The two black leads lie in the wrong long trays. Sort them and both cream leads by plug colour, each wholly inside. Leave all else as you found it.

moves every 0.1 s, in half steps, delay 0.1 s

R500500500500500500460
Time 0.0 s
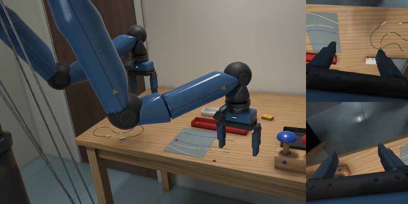C521 R553621442500600500420500560094e476572424 L482598528500600500420500560094e411563500

R499500504499496502460 L501500506501504498500
R500500514496488502460 L505502515505510496500
R502502526493478503500 L511504527510518492500
R503504535492470504460 L516504537512526489500
R502504540491466506460 L520504542513530487500
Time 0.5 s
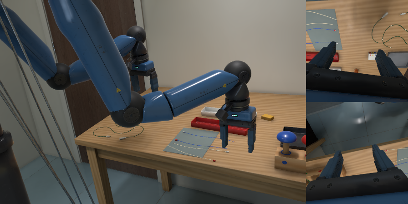C521 R553622446498600496413500550062e478571426 L484599532505600505427500569094e410563501

R504504541491466503460 L521504540512530486500
R507504540491466503472 L519504536512530486500
R508502539491464503500 L514504533511532483500
R507502540489464502500 L511504531511532483500
R509502542488466500500 L511504531508530484500
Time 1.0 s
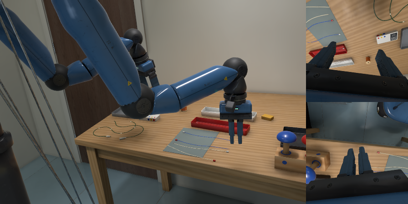C521 R555623458497599486402500518013e484569432 L489600542521597512451500587094e408564502

R509502544490466501500 L511506531507530483500
R510502547490464501500 L511506531508530481500
R511502548488464500500 L509504530508530481500
R510504547489466498500 L509504530505530482500
R509502549491466496500 L509506530504530483500
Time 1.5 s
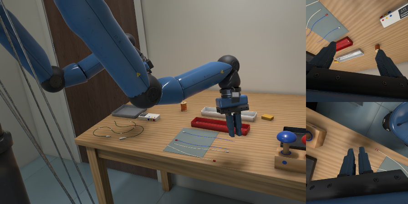C521 R558624471504597475401500484013e489566441 L492601551540591509479500598094e402566504

R510502550491466496500 L510504533503530481500
R510504550491466496500 L509504530500530481500
R510504550491464496500 L509506530500530481500
R510504550491464496500 L508506532500532481500
R510502550492466495500 L508506532499532483500
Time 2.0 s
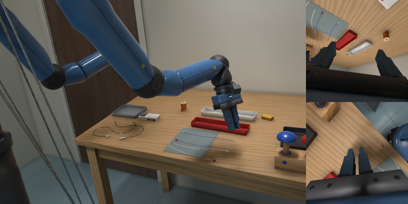C521 R561625486518593468414499449013e491561452 L495604560558581494512499599094e401564512

R508502550491466492500 L508504532498530482500
R508504550491464492500 L508504532498530482500
R508504550493464493500 L506504528497526486500
R508502550494466491500 L503502521498520489500
R509502549494466491500 L501502513497512493500
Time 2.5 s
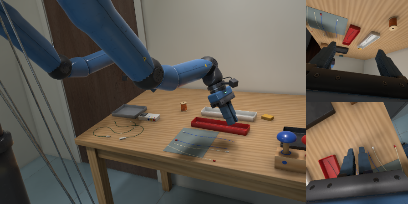C521 R563626499534589469433499425013e491558458 L497605568565573477535499594094e404559522

R509502552494464491500 L499500504499504497500
R508504550497464491500
R506504549497466491500
R508504550496466488500
R506502552498464489500
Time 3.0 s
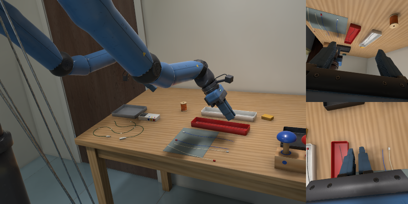C521 R566627513550584479462500408013e490555464 L497605569566571474538498592094e405557525

R506504552498464489500
R508504550498466489500
R505504551499466490500
R505502551500464488500
R505502544501468491500
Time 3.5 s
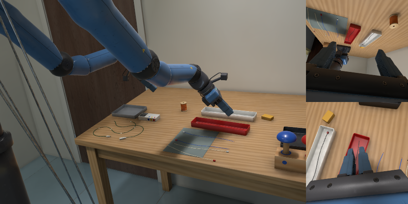C521 R567629527563577496495500400013e489553468 L497605569566571474538498592094e405557525

R502502533502476494500
R502500518501486496500
R500500507
hold
hold
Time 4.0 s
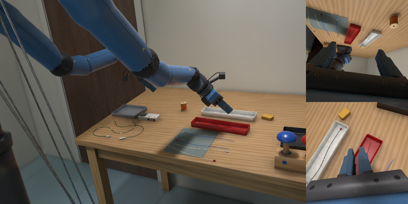C521 R568629534566575507510500401013e489552469 L497605569566571474538498592094e405557525

hold
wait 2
Re496512495 L500498500e502506501
R500498500 Le500510500
Re494522491 Le500514500
Re494526491 Le500516500
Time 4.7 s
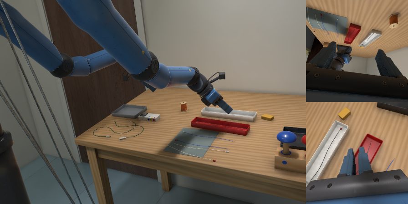C521 R568629534566575507510500401013e488554469 L497605569566571474538498592094e405558525

Re492528490 Le500518500
Re494528491 Le500520500
Re494532491 Le500522500
Re494534491 L501498498e502524501
Re494536491 Le502526501
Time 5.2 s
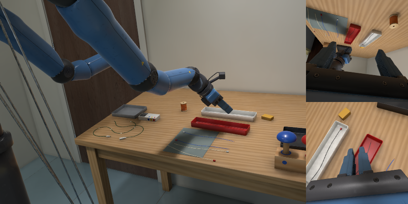C521 R568629534566575507510500401013e486562466 L497605569566571474538498592094e405564525

Re494538491 Le502528501
Re496540492 Le502530504
R500498500e496540492 Le502532504
Re496542495 Le502532504
Re496542495 Le504534505
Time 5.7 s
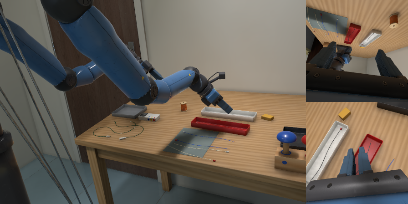C521 R568629534566575507510500401013e485573464 L497605569566571474538498592094e405572525

Re498544496 Le504534505
Re499542497 Le506534506
Re498542499 L500498500e506532506
Re500540500 Le507532507
Re500540500 Le506532509
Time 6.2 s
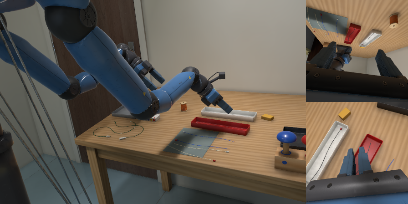C521 R568629534566575507510500401013e484587463 L497605569566571474538498592094e407584527

Re502540501 Le506532509
Re501540503 Le508532510
Re502538504 Le508532510
Re502538504 Le508530510
Re502538504 Le508530510
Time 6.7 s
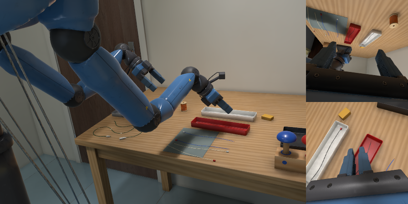C521 R568629534566575507510500401013e485598464 L497605569566571474538498592094e409593529

Re504536505 Le510528511
Re504534505 Le510526511
Re504534505 Le510526511
Re504534508 Le510526511
Re504534508 Le510526511
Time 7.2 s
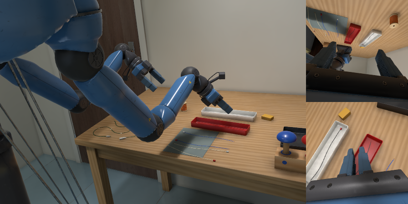C521 R568629534566574507510500401013e486607466 L497605569566571474538498592094e411601532

Re504534508 Le510526511
Re506532509 Le511524512
Re506532509 Le511524512
Re506532509 Le510524514
Re505530511 Le511524512
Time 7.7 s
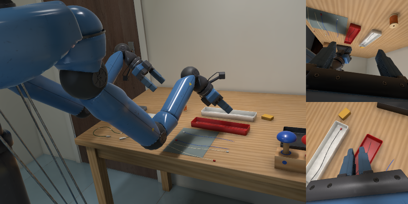C521 R568629534566574507510500401013e488616469 L497605569566571474538498592094e414608535

Re506528509 Le510520511
Re507524507 Le508516510
Re504520508 Le506514509
Re504518505 Le507514507
Re504516505 L498502499e506512506
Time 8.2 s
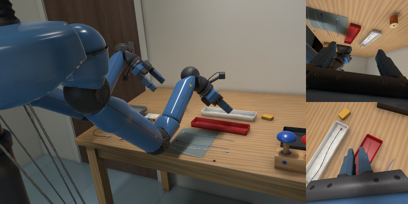C521 R568629534566575507510500401013e490623471 L497605569566571474538498592094e417613538

R500502500e502514504 Le504510505
Re501512503 L500500500
hold
Re502508501 Le502504504
hold
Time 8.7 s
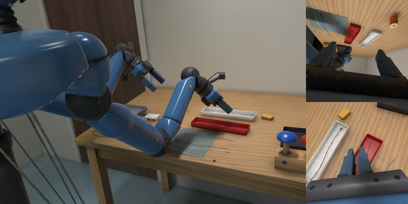C521 R568629534566575507510500401013e490625472 L497605569566571474538498592094e418614539

hold
hold
hold
R505506518
R510514540
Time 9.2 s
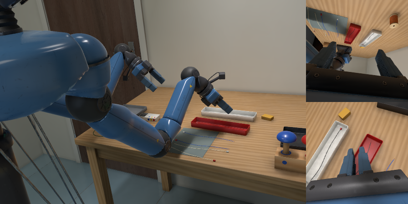C521 R568629534566575507510500401013e491625472 L497605569566571474538498592094e418615539

R515522565
R518528581
R518528586501500498500
R517528583
R514522569
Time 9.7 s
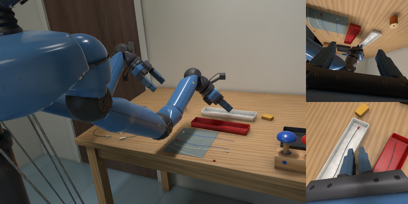C521 R573636554567574506510499400013e493614483 L497605569566571474538498592094e418615539

R512516551
R505508529
R501502510
hold
hold
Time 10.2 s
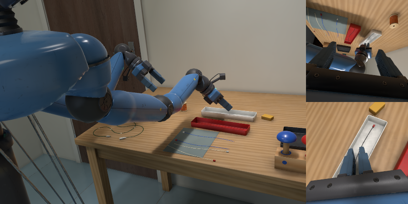C521 R575639564567574506510500400013e496600491 L497605569566571474538498592094e418615539

R499510502
R499520504501500503500
R500528507
R503532507501498503500
R502530504
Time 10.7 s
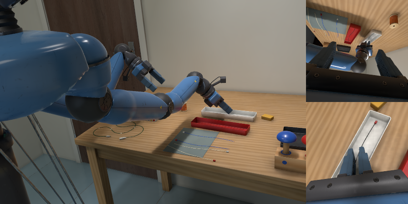C521 R575645565565575507511500401013e497597492 L497605569566571474538498592094e418615539

R502520501
hold
R500508500
hold
hold
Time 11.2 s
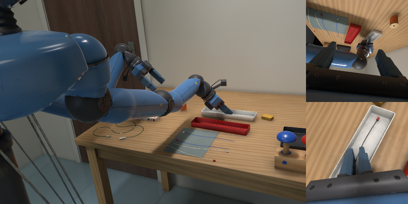C521 R576647565565575507511500401013e497596492 L497605569566571474538498592094e418615539

R500508500499500502487
hold
hold
hold
R499508497
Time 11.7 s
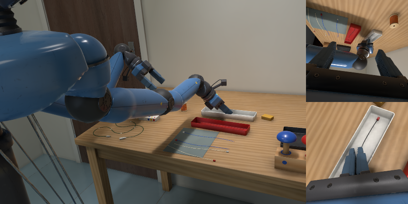C521 R576647565565575507511500401000e497595492 L497605569566571474538498592094e418615539

hold
R499506497
R499500497
R499488497
R500466500
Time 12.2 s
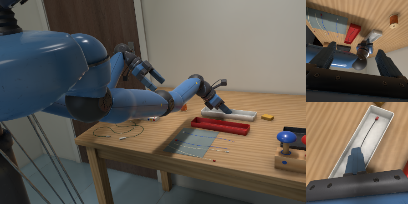C521 R576646565565576507511500401000e497596492 L497605569566571474538498592094e418615539

R500446500
R498432499
R498426499
R500430500
R500440500
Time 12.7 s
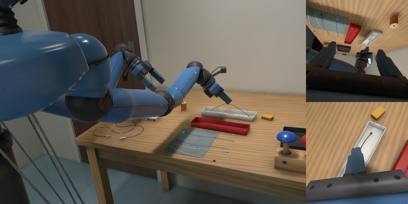C521 R576629565565576507511500401000e498595492 L497605569566571474538498592094e418615539

R500458500
R500474500
R500488500
hold
hold
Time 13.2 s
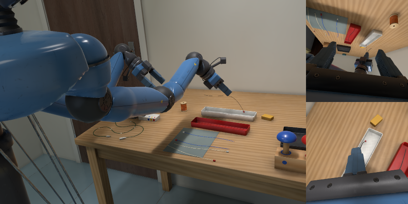C521 R576622565565576507511500401000e498593493 L497605569566571474538498592094e418615539

hold
hold
hold
hold
hold
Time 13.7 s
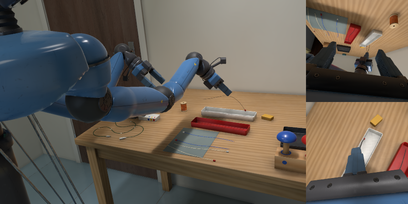C521 R576622565565576507511500401000e498593493 L497605569566571474538498592094e418615539

hold
hold
hold
hold
hold
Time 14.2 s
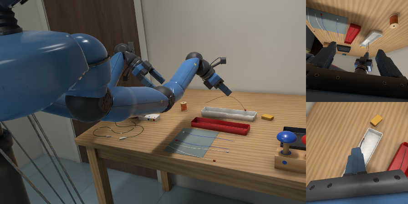C521 R576622565565576507511500401000e498593493 L497605569566571474538498592094e418615539

hold
hold
hold
hold
hold
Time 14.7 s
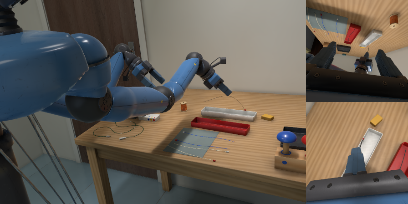C521 R576622565565576507511500401000e498593493 L497605569566571474538498592094e418615539

hold
hold
hold
hold
hold
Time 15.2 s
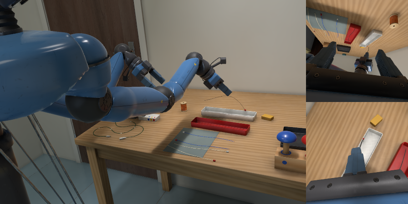C521 R576622565565576507511500401000e498593493 L497605569566571474538498592094e418615539

hold
hold
hold
hold
hold
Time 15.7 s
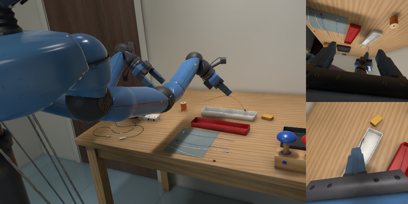C521 R576622565565576507511500401000e498593493 L497605569566571474538498592094e418615539

hold
hold
hold
hold
R499498494500502500500
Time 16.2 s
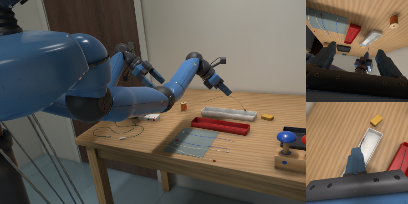C521 R576622565565576507511500401000e498593493 L497605569566571474538498592094e418615539

R497496491500504500500
R493496481500508500500
R490494475500512500500
R488492468500516500500
R487492465500518500500
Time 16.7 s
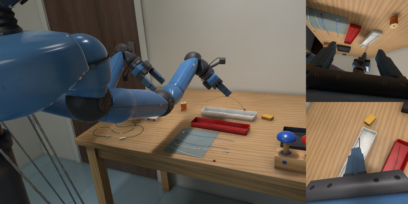C521 R574621560565576501502500400000e497597492 L497605569566571474538498592094e418615539

R486492462498518499500
R486492462498516499500
R486492462500516500500
R488492463500518500500
R487492465500518500500
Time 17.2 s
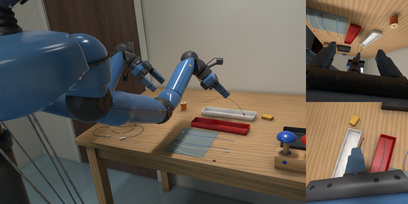C521 R570619550565575492487500401000e495602490 L497605569566571474538498592094e418615539

R487492465500516500500
R488496468500512500500
R490498472500510500500
R492500476
R493502478497504501500
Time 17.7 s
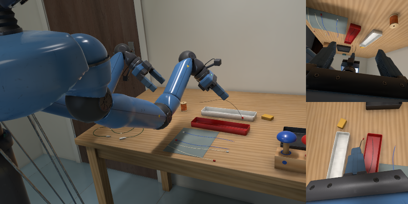C521 R567618541564575484475501403000e494607487 L497605569566571474538498592094e418615539

R492504480
R492506483
R494508484
R494510487
R492520490
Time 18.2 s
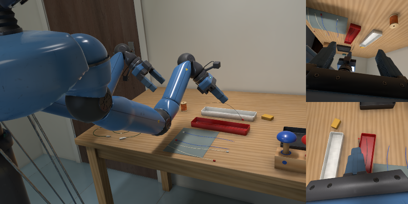C521 R565620537563575483474500403000e492612485 L497605569566571474538498592094e418615539

R492528495
R491536499
R489544502
R488550507
R490552508
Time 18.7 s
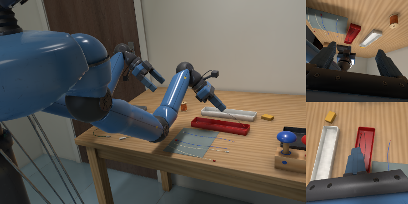C521 R562631537563575483474499403000e489617482 L497605569566571474538498592094e418615539

R491552506
R494550506
R497544505
R499538502
R499528502
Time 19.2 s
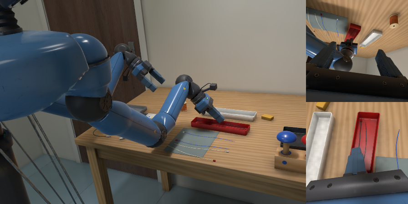C521 R561644538563575482474499403000e487620480 L497605569566571474538498592094e418615539

R500514500
R500506500
hold
hold
hold
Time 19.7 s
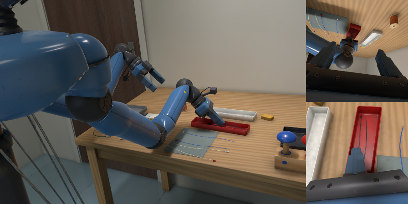C521 R561647538563575483474500403000e487621480 L497605569566571474538498592094e418615539

hold
hold
hold
hold
hold
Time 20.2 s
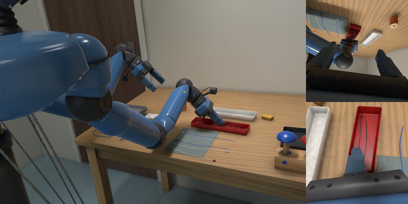C521 R561647538563575483474500403000e487621480 L497605569566571474538498592094e418615539

hold
hold
hold
hold
hold
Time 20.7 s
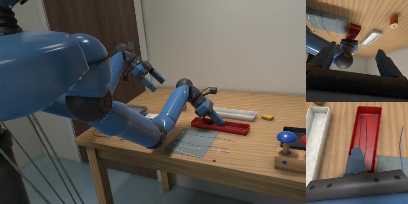C521 R561647538563575483474500403000e487621480 L497605569566571474538498592094e418615539

hold
hold
hold
hold
hold
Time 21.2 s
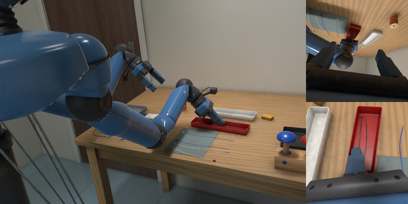C521 R561647538563575483474500403000e487621480 L497605569566571474538498592094e418615539

hold
hold
hold
hold
hold
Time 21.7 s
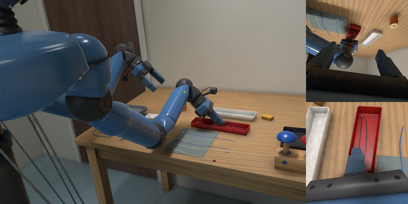C521 R561647538563575483474500403000e487621480 L497605569566571474538498592094e418615539

hold
hold
R500498500500500500513
hold
hold
